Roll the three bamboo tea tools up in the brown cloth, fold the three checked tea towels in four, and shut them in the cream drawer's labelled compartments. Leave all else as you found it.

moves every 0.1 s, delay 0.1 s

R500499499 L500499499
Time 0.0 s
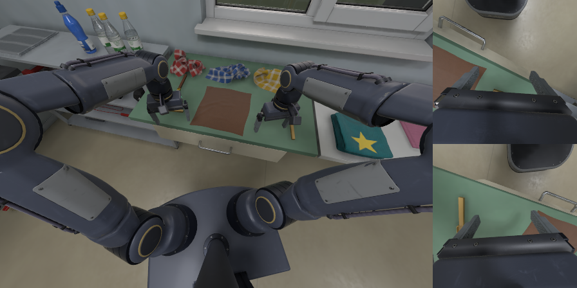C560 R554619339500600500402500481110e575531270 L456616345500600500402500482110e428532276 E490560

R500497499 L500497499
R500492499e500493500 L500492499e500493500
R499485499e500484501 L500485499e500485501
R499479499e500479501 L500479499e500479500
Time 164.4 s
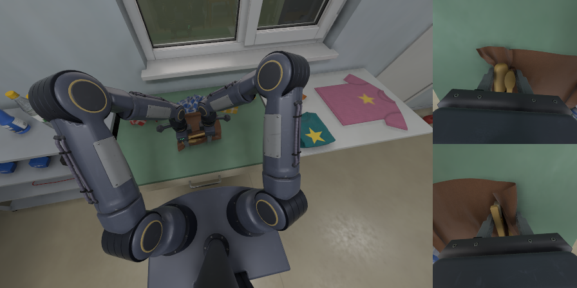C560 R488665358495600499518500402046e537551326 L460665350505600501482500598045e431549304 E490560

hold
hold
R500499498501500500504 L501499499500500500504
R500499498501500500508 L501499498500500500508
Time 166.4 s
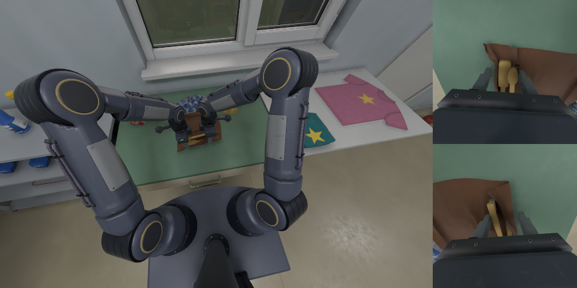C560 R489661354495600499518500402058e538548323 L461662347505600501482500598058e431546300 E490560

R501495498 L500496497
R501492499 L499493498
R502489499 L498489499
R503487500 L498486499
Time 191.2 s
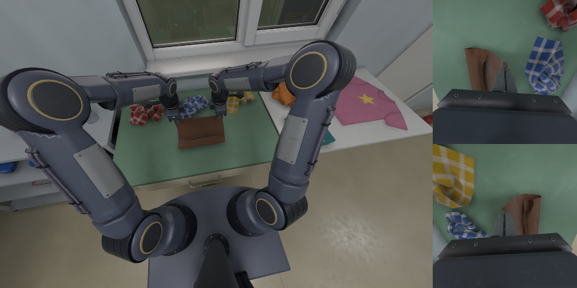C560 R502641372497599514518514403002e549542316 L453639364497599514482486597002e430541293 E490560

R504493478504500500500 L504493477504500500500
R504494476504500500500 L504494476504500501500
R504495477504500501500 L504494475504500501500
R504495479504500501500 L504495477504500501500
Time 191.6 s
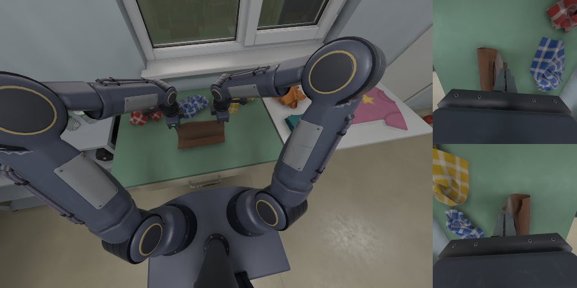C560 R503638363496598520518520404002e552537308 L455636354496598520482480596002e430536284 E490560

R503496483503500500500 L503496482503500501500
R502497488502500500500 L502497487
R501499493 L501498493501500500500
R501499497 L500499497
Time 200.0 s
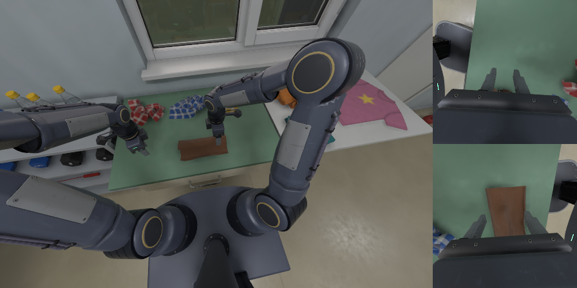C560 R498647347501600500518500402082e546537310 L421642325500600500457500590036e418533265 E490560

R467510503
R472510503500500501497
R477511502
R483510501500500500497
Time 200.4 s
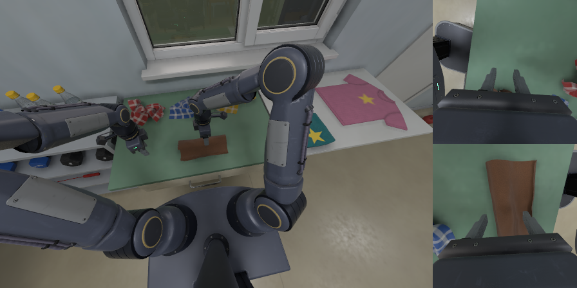C560 R484652349500600500518500402076e535542315 L421642325500600500457500590036e418532265 E490560

R490510500
R495511499
R498512499
R498512498
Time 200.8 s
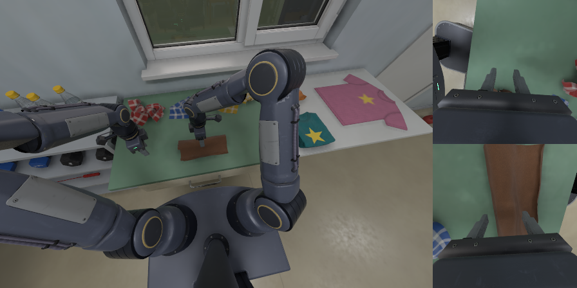C560 R480657349501600500518500402073e529545318 L421642325500600500457500590036e418532265 E490560

R498512498
R498512499
R499511499
R499509499
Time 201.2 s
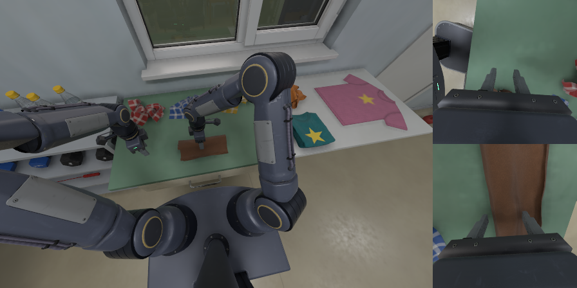C560 R479662349501600500518500402073e526548320 L421642325500600500457500590036e418532265 E490560

R500507499
R500504500
hold
hold
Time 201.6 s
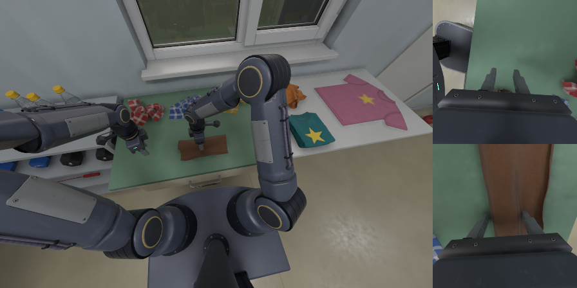C560 R478665349501600500518500402073e525550321 L421642325500600500457500590036e418532265 E490560

R501500499500500501497
hold
R501499499
hold
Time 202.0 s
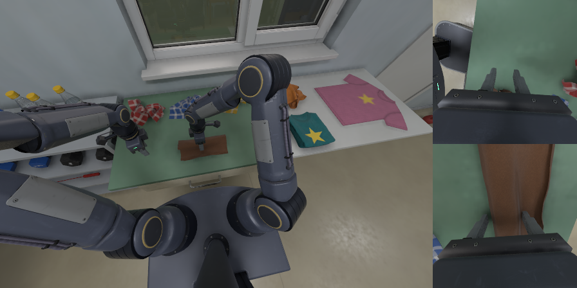C560 R479666349500600500518500402070e525550322 L421642325500600500457500590036e418532265 E490560

R501499499500500500497
hold
R500499499501500500497
hold
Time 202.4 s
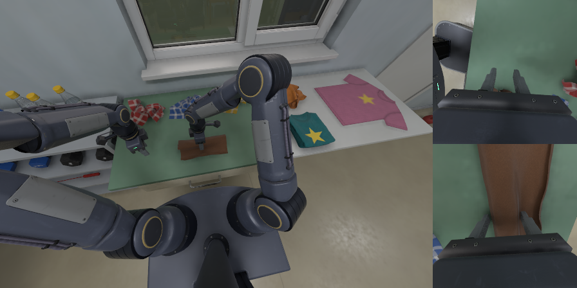C560 R479665349500600500518500402064e525549322 L421642325500600500457500590036e418532265 E490560

R501500500500500500497
R501500500
R501500499500500500497
hold
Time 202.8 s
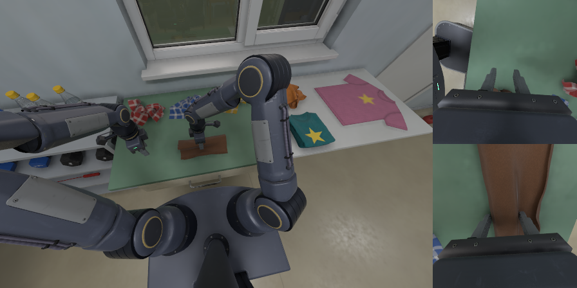C560 R479665349500600500518500402058e525549321 L421642325500600500457500590036e418532265 E490560

R501499499500500500497
hold
R500499500500500500497
hold
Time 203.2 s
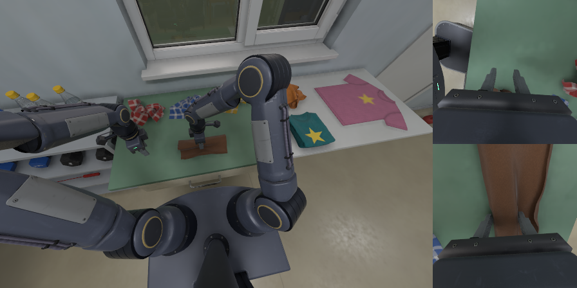C560 R479665349500600500518500402052e525549321 L421642325500600500457500590036e418532265 E490560

R501499499500500500497
hold
R501500499500500500497
hold
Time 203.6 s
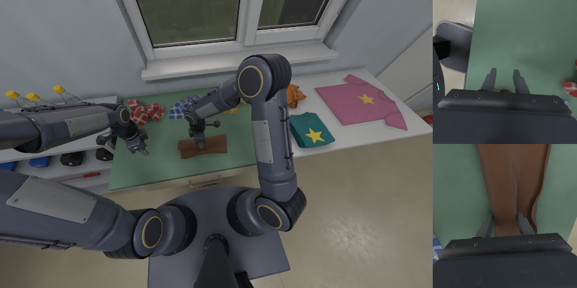C560 R479665349500600500518500402046e525549321 L421642325500600500457500590036e418532265 E490560

hold
hold
R500499500500500500497
hold
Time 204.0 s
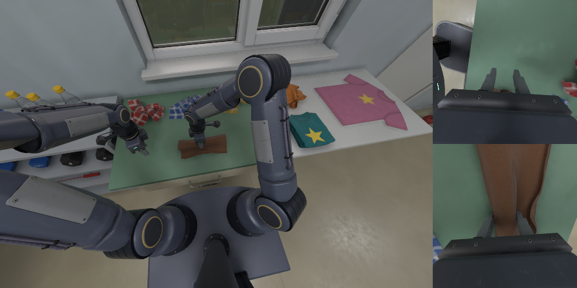C560 R479665349500600500518500402043e525549321 L421642325500600500457500590036e418532265 E490560

R501499499500500500497
hold
hold
hold
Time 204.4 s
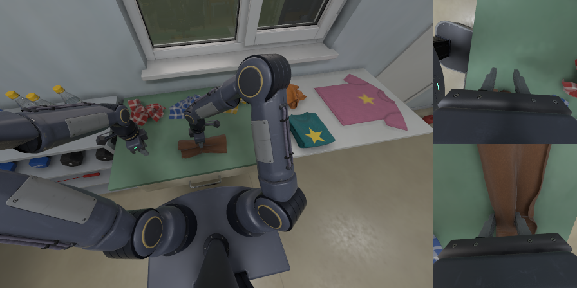C560 R479665349500600500518500402040e525549321 L421642325500600500457500590036e418532265 E490560

hold
hold
hold
hold
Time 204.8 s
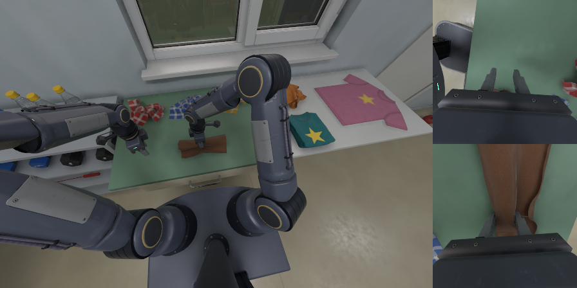C560 R479665349500600500518500402040e525549321 L421642325500600500457500590036e418532265 E490560

hold
hold
hold
hold
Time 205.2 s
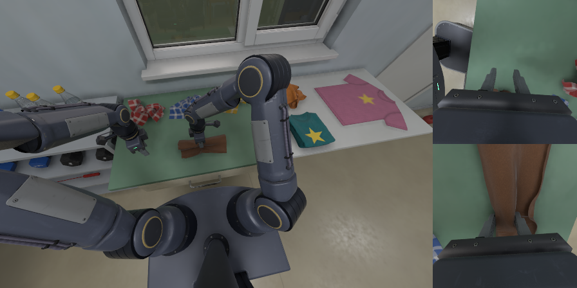C560 R479665349500600500518500402040e525549321 L421642325500600500457500590036e418532265 E490560

hold
hold
hold
hold
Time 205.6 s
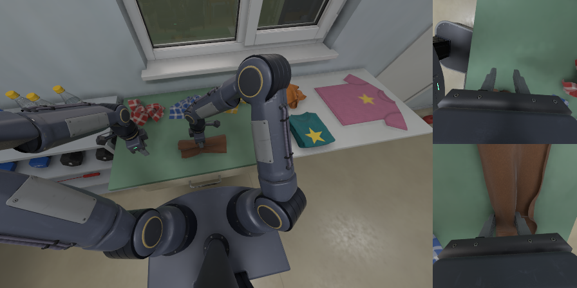C560 R479665349500600500518500402040e525549321 L421642325500600500457500590036e418532265 E490560

hold
hold
hold
hold
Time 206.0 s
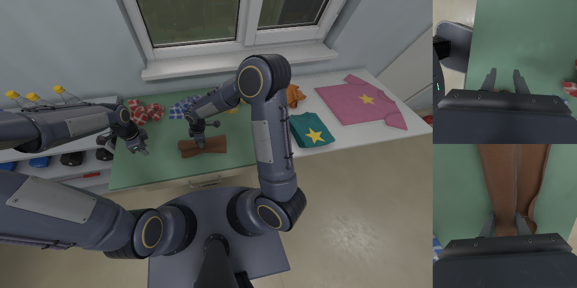C560 R479665349500600500518500402040e525549321 L421642325500600500457500590036e418532265 E490560

hold
hold
hold
hold
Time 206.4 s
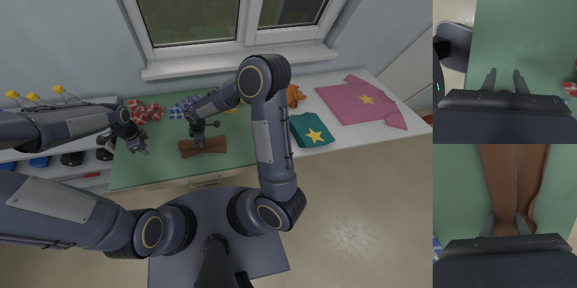C560 R479665349500600500518500402040e525549321 L421642325500600500457500590036e418532265 E490560

hold
hold
hold
hold
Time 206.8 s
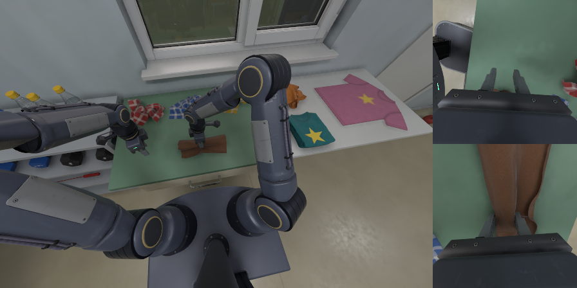C560 R479665349500600500518500402040e525549321 L421642325500600500457500590036e418532265 E490560

hold
hold
hold
hold
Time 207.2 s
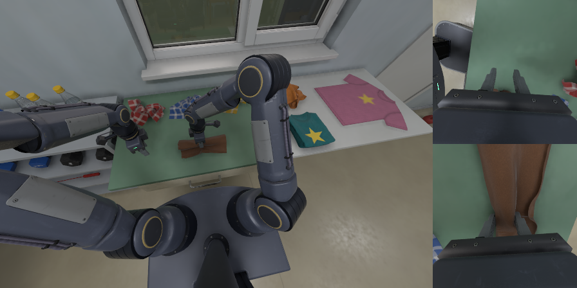C560 R479665349500600500518500402040e525549321 L421642325500600500457500590036e418532265 E490560

hold
hold
hold
hold
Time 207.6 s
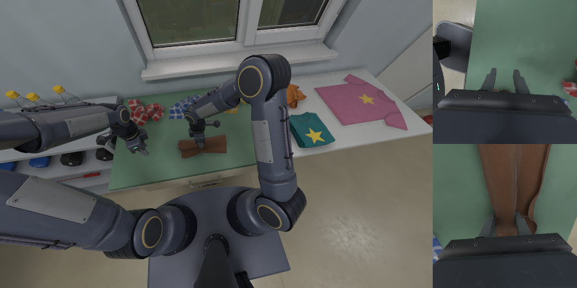C560 R479665349500600500518500402040e525549321 L421642325500600500457500590036e418532265 E490560

hold
hold
hold
hold
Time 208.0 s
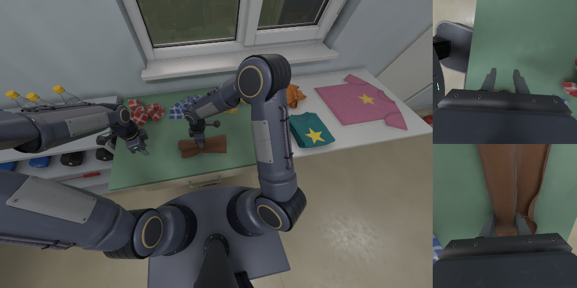C560 R479665349500600500518500402040e525549321 L421642325500600500457500590036e418532265 E490560

hold
hold
hold
hold
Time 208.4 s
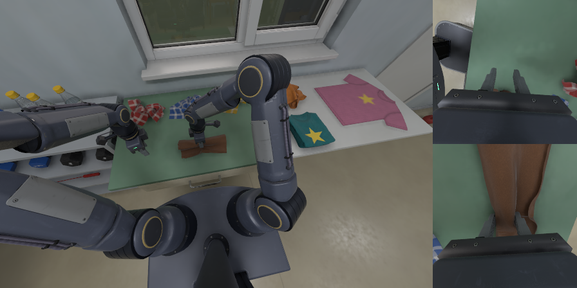C560 R479665349500600500518500402040e525549321 L421642325500600500457500590036e418532265 E490560

hold
hold
hold
hold
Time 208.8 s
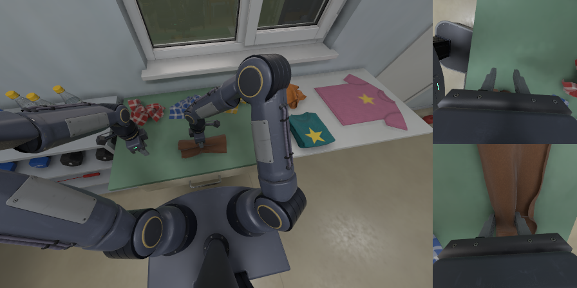C560 R479665349500600500518500402040e525549321 L421642325500600500457500590036e418532265 E490560

R500500499500500500497
hold
hold
R501499500501500500497
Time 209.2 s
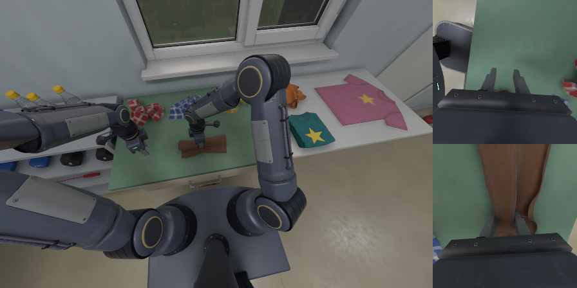C560 R479665348500600500518500402037e525550321 L421642325500600500457500590036e418532265 E490560

hold
R501499499500500500497
hold
hold
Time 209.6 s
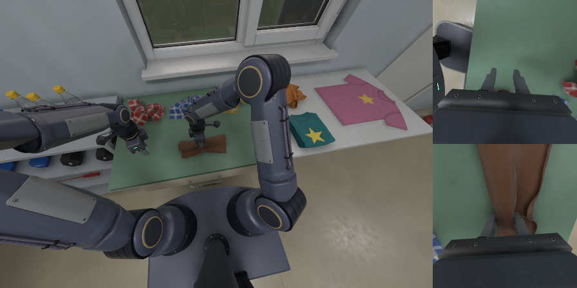C560 R479665349501600500518500402036e525549321 L421642325500600500457500590036e418532265 E490560

hold
hold
hold
hold
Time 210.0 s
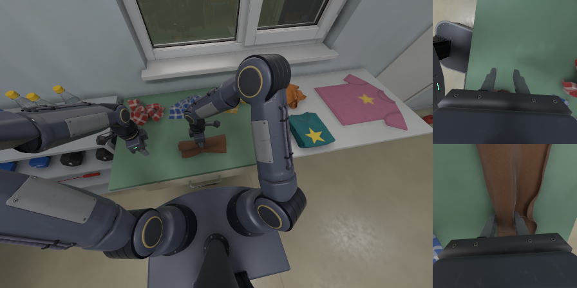C560 R479665349501600500518500402036e525549321 L421642325500600500457500590036e418532265 E490560

hold
hold
hold
hold
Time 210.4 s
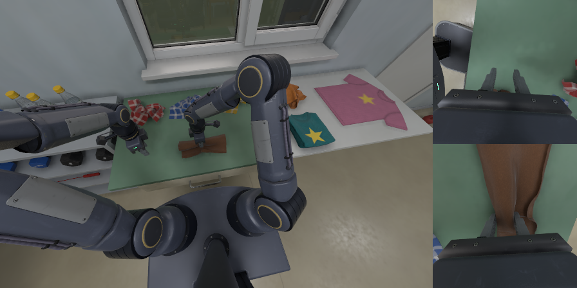C560 R479665349501600500518500402036e525549321 L421642325500600500457500590036e418532265 E490560

hold
hold
hold
hold
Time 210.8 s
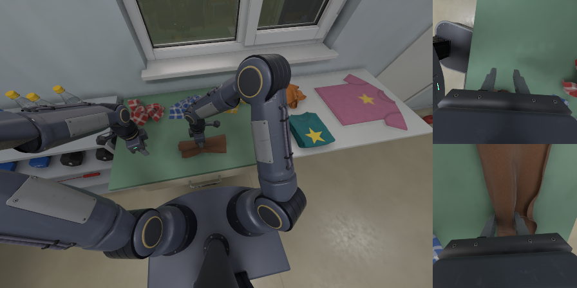C560 R479665349501600500518500402036e525549321 L421642325500600500457500590036e418532265 E490560

R501497500
R502493500
R502490500500501501500
R503488499
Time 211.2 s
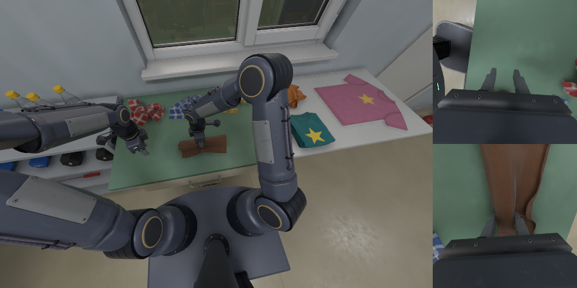C560 R479664349500600500518500402036e525549321 L421642325500600500457500590036e418532265 E490560

R504486499500501500500
R504485500
R503484500500502500500
R504484500
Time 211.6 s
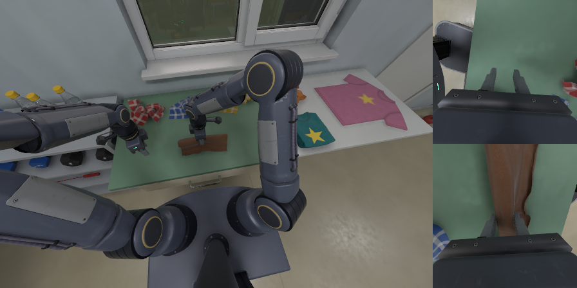C560 R480658349500600500516500401035e529546319 L421642325500600500457500590036e418532265 E490560

R505486500500502500500
R506487500500502500500
R507489500500502500500
R508491501500503500500
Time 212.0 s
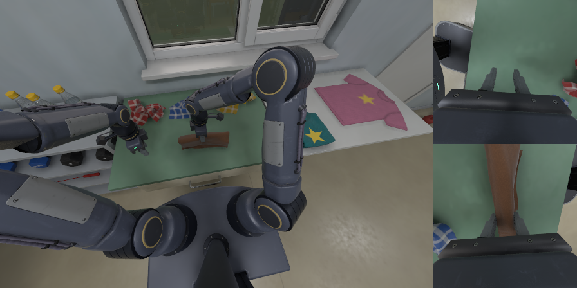C560 R482652349500600500513500401035e532543316 L421642325500600500457500590036e418532265 E490560

R511493502500504500500
R516495502500506500500
R524496503500508500497
R531496505500510500500
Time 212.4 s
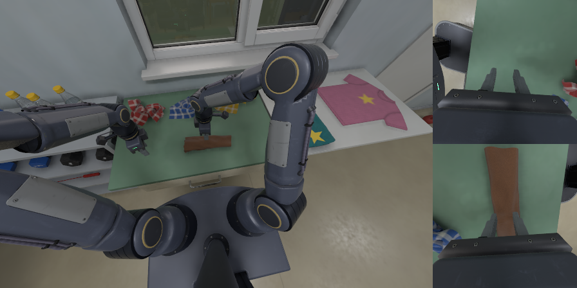C560 R488649350500600500506500400033e536541314 L421642325500600500457500590036e418533265 E490560

R538496507500513500500
R542496507500515500500
R547496508500516500497
R539497506500513500500
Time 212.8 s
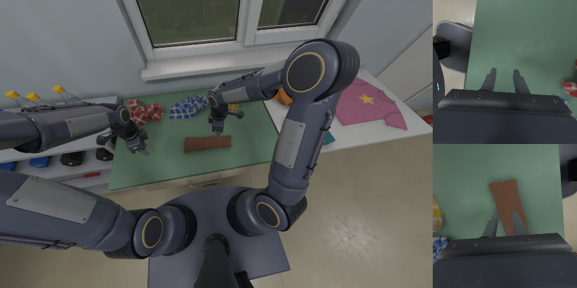C560 R504648354500600500486500401027e545539311 L421642325500600500457500590036e418533265 E490560

R521499503500507500497
hold
R500499500500500499497
hold
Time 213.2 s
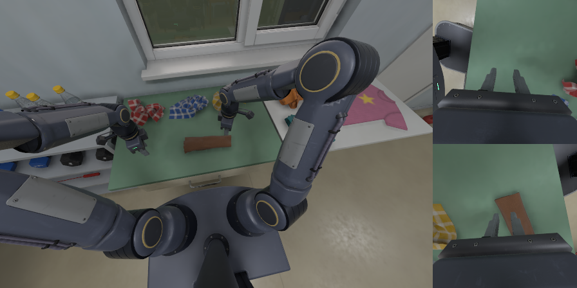C560 R512648355500600500477500403021e550537309 L421642325500600500457500590036e418532265 E490560

R500499499500500500497
hold
R500499499500500500497
hold
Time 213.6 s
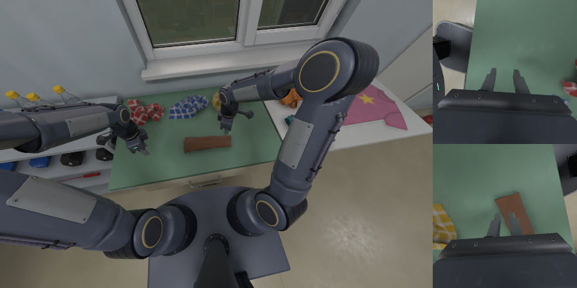C560 R512647355500600500476500403015e550537309 L421642325500600500457500590036e418532265 E490560

R501500500500500500497
R501500499
R500499499500500500497
R500499499
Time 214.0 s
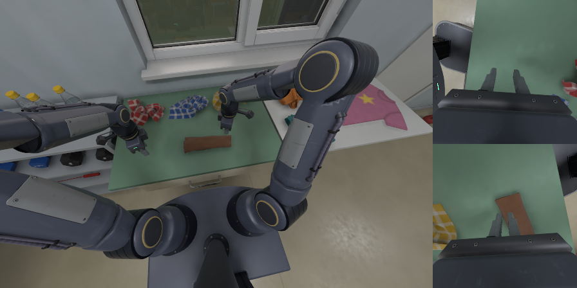C560 R512647355500600499476499403009e550538310 L421642325500600500457500590036e418532265 E490560

R500499499500500500497
hold
R501500499500500500516 L501500499
R501501498500499500500 L506501500500501500500
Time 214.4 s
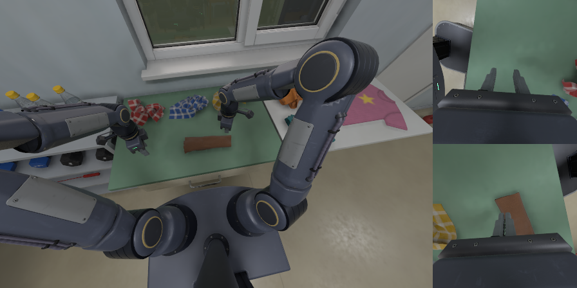C560 R512647355500600499476499403002e550537309 L421642325500600500457500590036e418532265 E490560

R501502495500497500500 L511503502500503500500
R501502493501495500500 L516504503500504500500
R501503492501494500512 L521505504500505500500
R502503490500494500500 L525507505500506500500
